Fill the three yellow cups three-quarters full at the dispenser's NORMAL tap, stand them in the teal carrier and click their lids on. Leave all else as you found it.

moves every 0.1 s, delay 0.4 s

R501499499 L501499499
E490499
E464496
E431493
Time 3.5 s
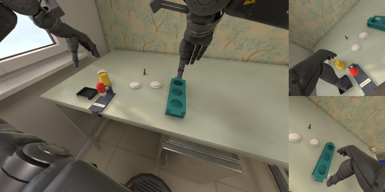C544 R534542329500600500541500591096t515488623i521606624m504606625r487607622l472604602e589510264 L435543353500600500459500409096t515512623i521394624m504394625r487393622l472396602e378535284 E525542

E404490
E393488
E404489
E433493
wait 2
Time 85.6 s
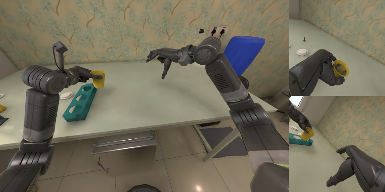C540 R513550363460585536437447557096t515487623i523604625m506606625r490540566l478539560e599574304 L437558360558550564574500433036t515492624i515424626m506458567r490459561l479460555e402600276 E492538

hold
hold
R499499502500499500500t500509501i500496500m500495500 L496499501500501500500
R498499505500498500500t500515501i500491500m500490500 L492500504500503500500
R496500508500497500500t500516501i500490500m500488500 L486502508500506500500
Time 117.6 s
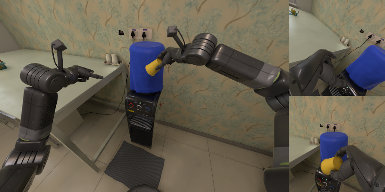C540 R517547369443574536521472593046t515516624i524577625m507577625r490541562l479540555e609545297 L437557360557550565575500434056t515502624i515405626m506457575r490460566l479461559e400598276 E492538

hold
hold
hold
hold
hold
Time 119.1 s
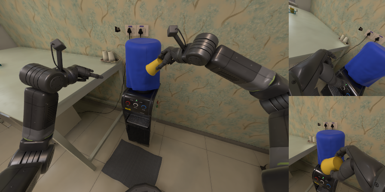C541 R518548367443574536521472593046t515516624i524577625m507577625r490541562l479540555e607553299 L437558358558550564575500433056t515502624i515405626m506457575r490460566l479461559e403602276 E492538

R500522500e497532508 L500522500e504527508
R500522500500500500500e497532508 L500522500e503526508
R500522499e497531509 L500522499e503526508
R499522499e497531509 L499522499e503526508
R499523499e497532509 L499523499e504528508
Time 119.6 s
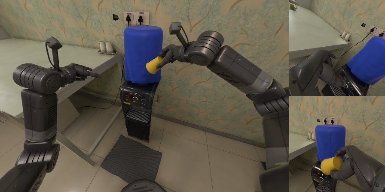C543 R518548363443574535521472594046t515516624i524577625m507577625r490541562l479540555e607557298 L438558353558551564575500434056t515502624i515405626m506457575r490460566l479461559e406604274 E492538

R499523499499500500500e497531509 L500522499e503527509
R499523499e497531510 L500523499499500500500e503527510
R500520499e497530510 L500521499e502525511
R500521499e497531510 L500522499e503527510
R500521499e497531510 L500521499e502527511
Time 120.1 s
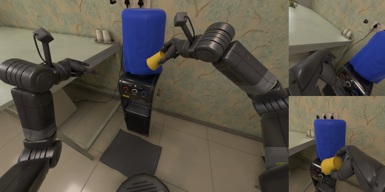C546 R519547356443574535522472594046t515516624i524577625m507577625r490541562l479540555e607560295 L439557347557551564575500434056t515502624i515405626m506457575r490460566l479461559e409605271 E492538

R499521499e497531511 L500521499e503527512
R499520499e496531512 L500520499e502526513
R500522499e496532512 L500522499e503528513
R500521499e495532513 L499521499e503527514
R500521498e495533514 L499521499e503527514
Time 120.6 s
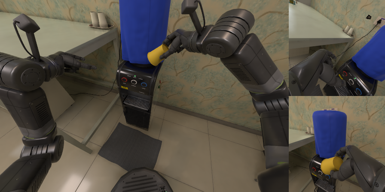C550 R521544348443575535522473594046t515516624i524577625m507577625r490541562l479540555e606560292 L440554339557551564575499434056t515502624i515405626m506457575r490460566l479461559e411603268 E492538

R499520498e494532515 L500519498e503526516
R500518498e493532515 L500518498501500500500e504525517
R500516497501500500500e492531517 L500516498e505523519
R499512497e490528518 L500513498e505519523
R499507497e490521516 L500507497e506513520
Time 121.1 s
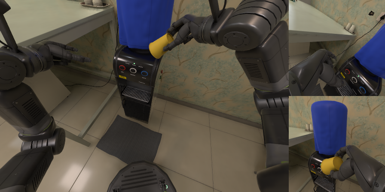C554 R522539339443574535522473594046t515516624i524577625m507577625r490541562l479540555e605560289 L442549330558551564575499433056t515502624i515405626m506457575r490460566l479461559e414600266 E492538

R500501497501499500500e492513510 L500501497501500500500e506506512
R500497496 L500496497
hold
hold
hold
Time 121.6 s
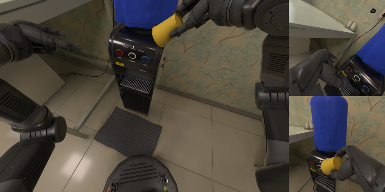C559 R524530328443574536522472593046t515516624i524577625m507577625r490541562l479540555e603556286 L443540320558551564574499433056t515502624i515405626m506457575r490460566l479461559e418592266 E492538

hold
R497503501500501503500 L503503500498500496500e497501498
R493506501500501506500 L506505501496499492500e496501497
R488511502500500510500 L509509502493498487500e500502498
R485514503500500513500 L510510503491498484500e502503498
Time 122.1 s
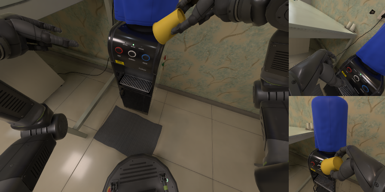C559 R524529328443574536522471593046t515516624i524577625m507577625r490541562l479540555e602556286 L443539319558550564574500433056t515502624i515405626m506457575r490460566l479461559e418592266 E492538

R484517503499500515500 L512511504491498482500e501504498
R483516503500500516500 L513511504491498482500e501504498
R483517504500501517500 L513512504491498482500e504506498
R482517504500501517500 L513511504491498482500e506506498
R482518503500500516500 L512511504490498481500e502506496
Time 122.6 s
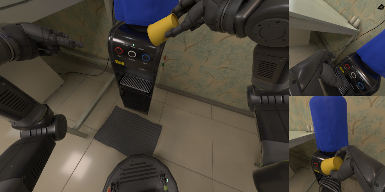C559 R519534329433565536526475593046t515516624i524577625m507577625r490541562l479540555e601565285 L447543321565545561574480436056t515502624i515405626m506457575r490460566l479461559e418593266 E492538

R482517503500500516500 L512511503490498482500e497505494
R482517503500500516500 L512511503491498482500e493505493
R482517504500501516500 L513512503491498482500e491505492
R482518504499501516500 L513512504491498482500e490505492
R481517504500501517500 L513511503491498482500e490504491
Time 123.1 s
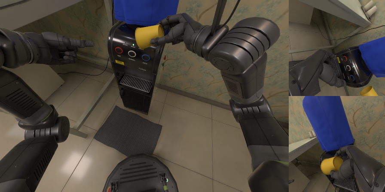C559 R510542331418544536532484593046t515516624i524577625m507577625r490541562l479540555e597581282 L454548323575532558565448445056t515502624i515405626m506457575r490460566l479461559e419595264 E492538

R481518504500500517500 L513511503490498481500e494507491
R482517504500500516500 L513511503490498481500e506511493
R482517504500500516500 L514511503491498482500
R482518503500501516500 L514512503491498482500
R483517503499501515500 L514512503491498482500e513514493
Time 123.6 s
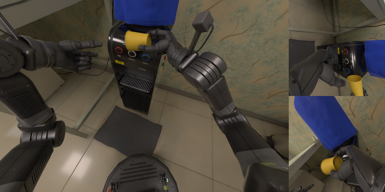C559 R500550334409519537537495593046t515516624i524577625m507577625r490541562l479540555e588598275 L461554325580516557546423457056t515502624i515405626m506457575r490460566l479461559e415597260 E492538

R484514503500501514500 L512510503491498483500e504510492
R487511502500500511500 L510508502493499487500e502508493
R491508501500500508500 L507505501495499491500
R496503500 L504502500498500495500
R499501500
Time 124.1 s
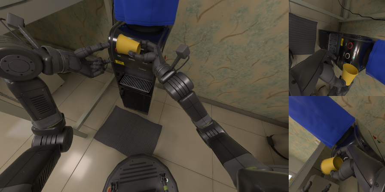C559 R492557336407496537537505593046t515516624i524577625m507577625r490541562l479540555e576612265 L468559327581500559520406472056t515502624i515405626m506457575r490460566l479461559e421604257 E492538

hold
hold
hold
L505498509t500497500i500502500e495494504
L509497518m500500499e491488508
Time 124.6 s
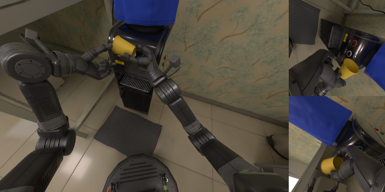C559 R488560337408487537537509593046t515516624i524577625m507577625r490541562l479540555e572616261 L470561328580494559509403478056t515502624i515405626m506457575r490460566l479461559e423606256 E492538

L510495524500501500500t500496500i500503500m500500497r500499498l500500498e495485512
L510495523t500499500i499500500m500500499r500499500l500500501
L509495520t500496500i500503500m500500499r500500499l500500499
L508496516t500501500i500501500m500500502r500500501l500500501
L505497509t500501500
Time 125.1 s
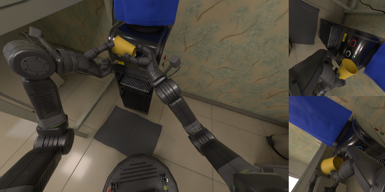C559 R488560337408487537537509593046t515516624i524577625m507577625r490541562l479540555e572616261 L472561333580494559509403478053t515499624i515407626m506457574r490460566l479461559e421602259 E492538

Li500499500r500500501
hold
hold
Lt500495500i500504500
hold
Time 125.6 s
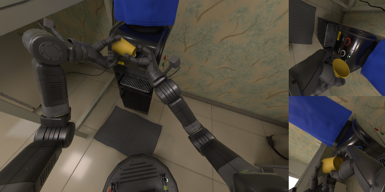C559 R488561337408487538537509593046t515516624i524577625m507577625r490541562l479540555e572616261 L476559341581494559509403478051t515498624i515409626m506457574r490459566l479461559e424599263 E492538

hold
Lt500502500i500504500
Lt500502500i500504500
Li500504500
Li500504500
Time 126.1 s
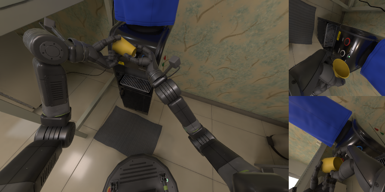C559 R488561337408487538537509593046t515516624i524577625m507577625r490541562l479540555e572616261 L476559341581494559509403478047t515496624i515411626m506457574r490460566l479461559e424599263 E492538

Li500504500
Li500504500
Li500504500
Li500505500
Li500505500
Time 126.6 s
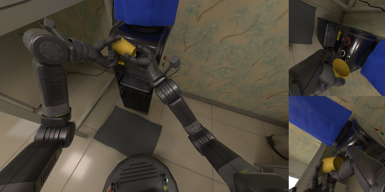C559 R488561337408487538537509593046t515516624i524577625m507577625r490541562l479540555e572616261 L476559341581494559509403478046t515497624i515417626m506457574r490460566l479461559e424599263 E492538

Lt500498500i500502500
Lt500494500i500503499m500500498r500500498l500500499
Lm500500497r500500497l500500497
Lt500494500i500505499
Lm500500497r500500497
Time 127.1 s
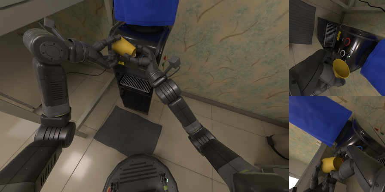C559 R488560337408487537537509593046t515516624i524577625m507577625r490541562l479540555e572616261 L476559341581494559509403478044t515498624i515422626m506457574r490460566l479461559e424599263 E492538

Lm500500497l501499498
Li501505500r500499498
hold
Rt500501500i500499500m500499500
Rt500499500i500501500m500501500
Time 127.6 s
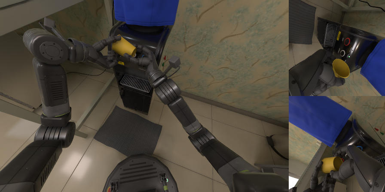C559 R488561337408487537537509593047t515516624i524578625m507577625r490541562l479540555e572616261 L476559341581494559509403478041t515495624i515422625m506456571r490460562l478461557e424599263 E492538

Rt500499500m500502500
Rt500498500i500502500m500502500
Rt500498500i500503500m500503500
Rt500494500i500506500m500506500r500500501l500500501
Rt500491500i500509500m500510500r500500502l500500502
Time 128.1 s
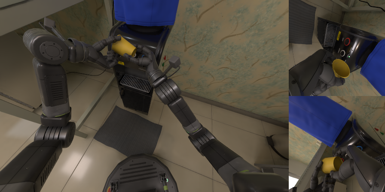C559 R488561337408487537537509593049t515514624i524579625m507578625r490541562l479540555e572616261 L476559341581494559509403478040t515495624i515423625m506456569r490459561l479460555e424599263 E492538

Rr500499503l500499503
Rr500500502 Lt501495500i500505499m500500499
Rr500500502
Rr500500502l500500501
R502499498
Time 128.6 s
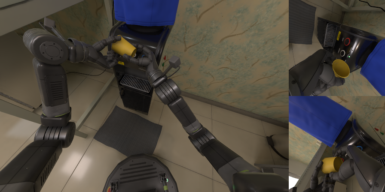C559 R488561337408487537537509593064t515507624i524587625m507587626r490541563l479540557e572616261 L476559341581494559509403478040t515495624i515424625m506456569r490459561l479460555e424599263 E492538

R509500495
R519502491
R527504488500500499500
R528505488501501497500 L500500499500500501500
R519504493504502492500e526494495 L500505499502500503500
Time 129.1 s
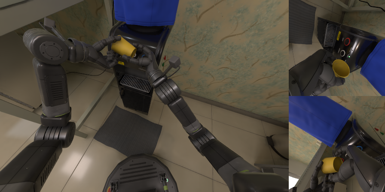C559 R489561337408487537537509593070t515504624i524589625m507590625r490540566l478539559e573616260 L476559341581494559509403478039t516494624i515424625m506456568r490459561l479460555e424599263 E492538

R506503498506503486500 L500511500503500506500
R496502502506503482500 L500519500505501510500
R493501503506504481500 L500524500507501513500
R492501504507504481500 L501529499508501515500
R492500504507504481500 L501530499508501515500
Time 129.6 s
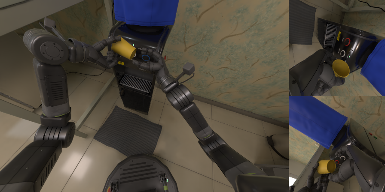C559 R499563333408492539539503592070t515504624i524589625m507590625r490540566l478539559e585614257 L476561341581495559512404476039t516494624i515425625m506456568r490459561l479460555e423600262 E492538

R491501505507504481500e499487519 L501530499508502516500
R491501504507504481500 L501529500508502515500
R491501504507504481500 L501529500508501515500
R492501504507504481500 L501530500507501515500e492506488
R491501504507504481500 L501530499507501516500t499496500i501504500
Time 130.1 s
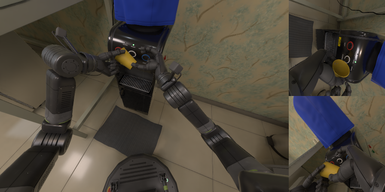C559 R497565335412515545542482589070t515504624i524589625m507590625r490540566l478539559e585610263 L476573341582506557530411466039t516494624i515425625m506456568r490459561l479460555e420603257 E492538

R491501503507504482500 L501529500508501516500
R490501503507504481500e492488516 L502530499508501516500
R491501504507504481500 L501530499508501515500
R491501504507504481500 L501530499508501515500
R491502504506504481500 L501530500508501515500e498506489
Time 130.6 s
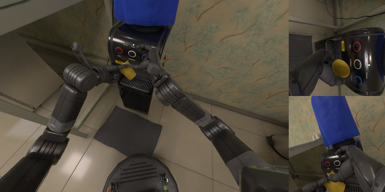C559 R492567338425537554537456582070t515504624i524589625m507590625r490540566l478539559e582604272 L477591342579522557553429454038t515494624i515425625m506456568r490459561l479460555e416608249 E492538

R491502504507504481500 L502530500508501516500e499506491
R490502504507504481500 L502530500508501516500e500506491
R490503504507504481500 L502530499508501515500e502507490
R490502504507504481500 L501529499508501515500e503507490
R491502503506504482500 L501529499507501515500e505507491
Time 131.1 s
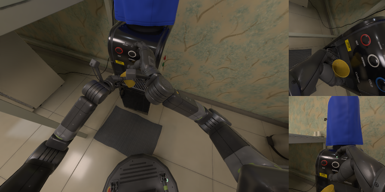C559 R489569341444552564525436573070t515504624i524589625m507590625r490540566l478539559e577598280 L477606342573534559568452444038t515494624i516425625m506456568r490459561l479460555e415611243 E492538

R491502504506504482500 L502530500507501515500e506507492
R491503504506503482500 L502528500508501514500e507507492
R491503504507503482500 L502527499507501514500t501496501e507507493
R493502502506503486500 L502520499506500511500e507505495
R495501501504502490500 L502514499504500507500
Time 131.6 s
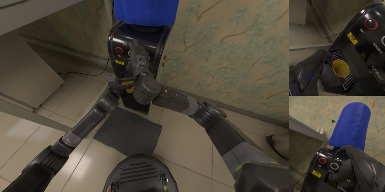C559 R485571343467558574507423564070t515504624i524589625m507590625r490540566l478539559e571593285 L477622342563545563576479438038t515494624i516425625m506456568r490459561l479460555e416615238 E492538

R497500500502501495500
L500502499
L500499500500500501500
hold
hold
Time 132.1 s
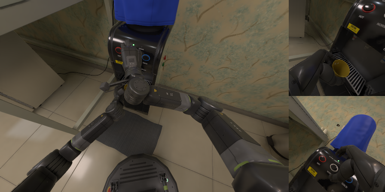C559 R482573345485557581490418556070t515504624i524589625m507590625r490540566l478539559e567590288 L478634342555550567577500436038t515494625i516425625m506456568r490459561l479460555e419617236 E492538

L500498499i500503500m500501499
hold
hold
Li500504500
Lm500501499
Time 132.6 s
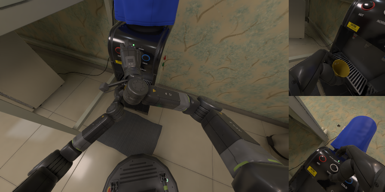C559 R482573345485557581490418556070t515504624i524589625m507590625r490540566l478539559e567590288 L478634342555550567577500436038t515494625i516425625m506456568r490459561l479460555e419617236 E492538

hold
hold
hold
hold
hold
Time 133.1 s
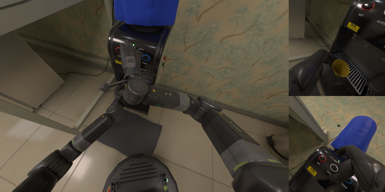C559 R482573345485557581490418556070t515504624i524589625m507590625r490540566l478539559e567590288 L478634342555550567577500436037t515493625i515425626m506458567r490459561l479460555e419617236 E492538

hold
L500499501
hold
L500498500
hold
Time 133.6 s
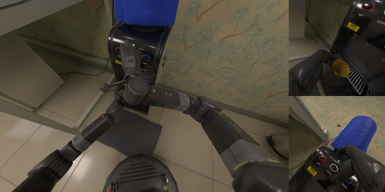C559 R482573345485557581490418556070t515504624i524589625m507590625r490540566l478539559e567590288 L478634342555550567577500436037t515493625i515425626m506458566r490459561l479460555e419617236 E492538

hold
hold
Rt505503501i500504500
Rt532520499i500512498m500510500r500499505l500500501
Rt553546487i501532490m499532497r498509534l500500516
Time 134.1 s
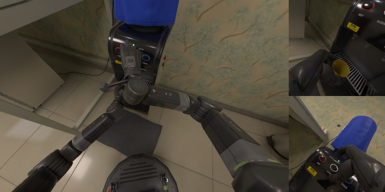C559 R482573345485557581490418556070t515504624i524589625m507590625r490540566l478539559e567590288 L478634343555550567577500436037t515493625i515425626m506458566r490459561l479460555e419617236 E492538

Rt551568468i502542480m498546490r494551554l492522541
Rt519577454i502535481m498547482r492595533l483564537
Rt490561460i501524481m498533480r494596499l481578514
Rt481535476r498560477l486563487
Rt491510493i499502498m500506494l495523488
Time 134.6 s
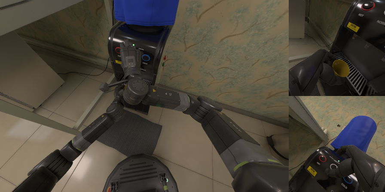C559 R482573345485557581490418556066t545521624i524602623m507601626r490539575l479539562e567590288 L478634343555550567577500436037t515493625i515425626m506458566r490459561l479460555e419617236 E492538

Rt496495505i494478518m499479514r500497502l499507494
Rt495480512i491445530m499431519r502456521l502481511
Rt484467513i492419523m501400488r505411505l511441509
Rt472457504i497427508m503417459r507409467l517423482
Rt471461495i500456498m503458455r506441447l515441463
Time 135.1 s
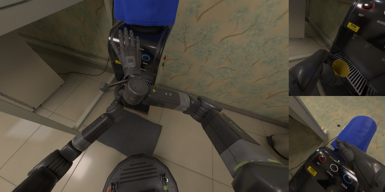C559 R482573345485557581490418556029t560602575i526640600m504651604r483643599l459618590e567590288 L478634343555550567577500436037t515493625i515425626m506458566r490459561l479460555e419617236 E492538

Rt478472494l510477461
Rt488486496m500498493
Rt493497496i500499500m500500495r500500496l501500493
R501499501t497499498l500500497 L502499505
R502500504t499500498 L506499515
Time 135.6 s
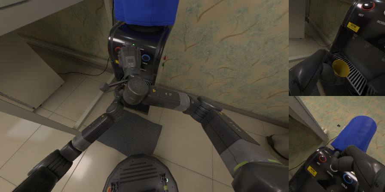C559 R482573345485557581490418556000t531554585i517550625m506544581r490541575l476539573e567590288 L478634343555550567577500436037t515493625i515425626m506458566r490459561l479460555e419617236 E492538

R504502508t499499499 L510498526
R505504511 L514498533500500499500
R505505512 L514498537e523490530
R505504513 L515498538e524487531
R505504513 L514498538e525485530
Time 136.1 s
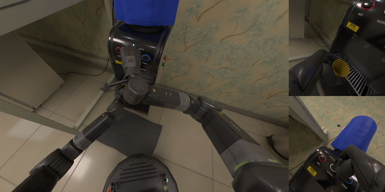C559 R482573346485557581490418556000t522545581i517548625m506544575r490541567l477539560e568590288 L479634346555550567577500436037t515493625i515425626m506458566r490459561l479460555e423616240 E492538

R505503512500500500500 L515498537e528484529
R504503509 L513498533e526483526
R503502506 L510498527
R502500503 L506498517
hold
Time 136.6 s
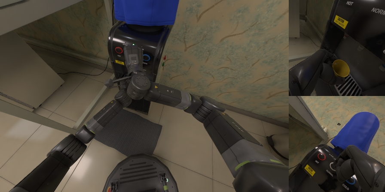C559 R484576353485557581490418556000t521544581i517548625m506544575r490541567l478539559e570590287 L486634365555550567577500436037t515493625i515425626m506458566r490459561l479460555e435610254 E492538

L501499501501500500500
hold
hold
R502501504
R503503509e503496502
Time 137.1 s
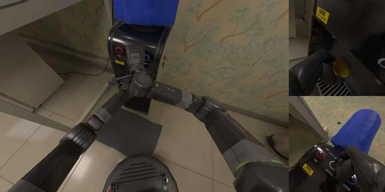C559 R485577355485557581490418556000t521544581i517548625m506544575r490541567l478539559e571590287 L490633375555550567577500436037t515493625i515425626m506458566r490459561l479460555e441606260 E492538

R505504512
R504503510
R503503508
R503503506i500501500
hold
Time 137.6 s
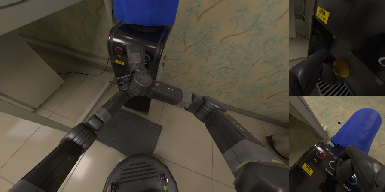C559 R486578358485557581490418556000t521544581i517548625m506544575r490541567l478539559e572589288 L490634375555549567577500436037t515493625i515425626m506458566r490459561l479460555e441606260 E492538

Ri500502501
R502503503499501499500i499502501
hold
Ri499505502
Ri499506502
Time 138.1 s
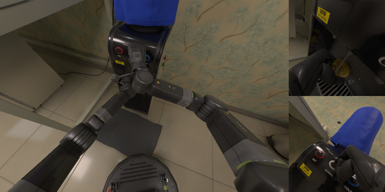C559 R487578360484557581490418556000t521544581i518544623m506544574r490541567l478539559e572589288 L490634375555549567577500436037t515493625i515425626m506458566r490459561l479460555e441606261 E492538

Ri499507502
Ri498508502
Ri499506502
Ri499507502
hold
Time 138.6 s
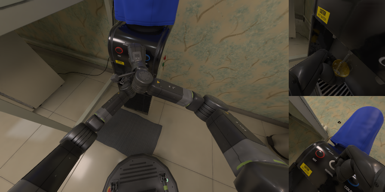C559 R487578360485557580489418556000t521544581i518544623m506544574r490541567l478539559e572589288 L490634375555549567577500436037t515493625i515425626m506458566r490459561l479460555e441606261 E492538

Ri498508503
hold
Ri498509503
Ri498511503
Ri498510503
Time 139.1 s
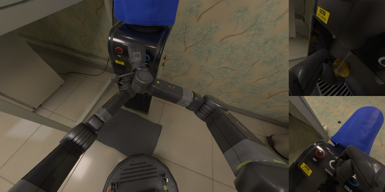C559 R487578360485557580489418556000t521543581i518544623m506544574r490541567l478539559e572589288 L490634375555549567577500436037t515493625i515425626m506458566r490459561l479460555e441606261 E492538

Ri497513504
Ri498512503
hold
Ri497513504
R503501504
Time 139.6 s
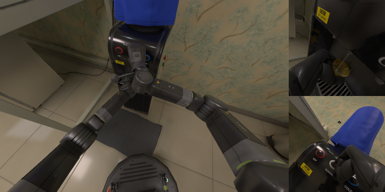C559 R487579360485558580489418557000t521544581i518544623m506544574r490541567l478539559e572589288 L490634375555549567577500436037t515493625i515425626m506458566r490459561l479460555e441606261 E492538

Ri497514504
Ri497515504
hold
hold
Ri497515504
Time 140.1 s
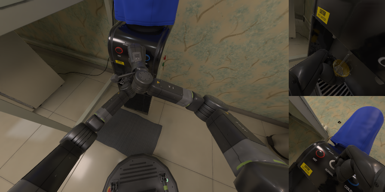C559 R487578360485558580489418557000t521544581i518545623m506544574r490541567l478539559e572589288 L490634375555549567577500436037t515493625i515425626m506458566r490459561l479460555e441606261 E492538

hold
Ri497516504
hold
hold
Ri497517504
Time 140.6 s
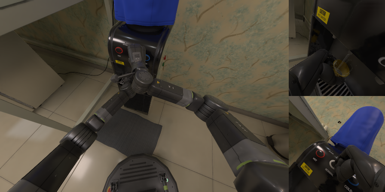C559 R487579360485558580489418557000t521544581i518546624m506543574r490541567l478539559e572589288 L490634375555549567577500436037t515493625i515425626m506458566r490459561l479460555e441606261 E492538

Ri497516504
Ri497517504
Ri497518504
hold
hold
